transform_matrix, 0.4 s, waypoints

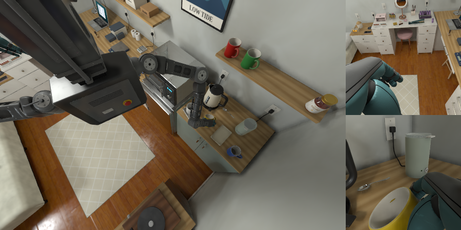R -268 -578 956, 34 -47 -82, -73 -68 9, 71, tips 14 5 125, 21 90 126, 4 90 125, -13 89 122. L 363 297 1565, 5 -44 -90, -81 -54 22, 96, tips 15 12 123, 21 -106 124, 4 -106 125, -13 -107 122. Base. Camera -496 -136 2000, 37 -16 -92, -47 -88 -3
right matrix: 0.595 -0.728 0.340 -0.268 -0.564 -0.680 -0.469 -0.578 0.573 0.087 -0.815 0.956; gripper: 0.071; thumb: 0.014 0.005 0.125; index: 0.021 0.090 0.126; middle: 0.004 0.090 0.125; ring: -0.013 0.089 0.122
left matrix: 0.584 -0.810 0.050 0.363 -0.714 -0.542 -0.443 0.297 0.386 0.223 -0.895 1.565; gripper: 0.096; thumb: 0.015 0.012 0.123; index: 0.021 -0.106 0.124; middle: 0.004 -0.106 0.125; ring: -0.013 -0.107 0.122
base: 0.000 0.000 0.000

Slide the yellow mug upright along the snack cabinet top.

right matrix: 0.371 -0.863 0.343 -0.267 -0.552 -0.503 -0.665 -0.570 0.746 0.057 -0.663 0.955; gripper: 0.056; thumb: 0.015 0.033 0.122; index: 0.020 0.074 0.125; middle: 0.004 0.081 0.124; ring: -0.013 0.086 0.122
left matrix: 0.584 -0.810 0.050 0.364 -0.714 -0.542 -0.443 0.297 0.385 0.223 -0.895 1.566
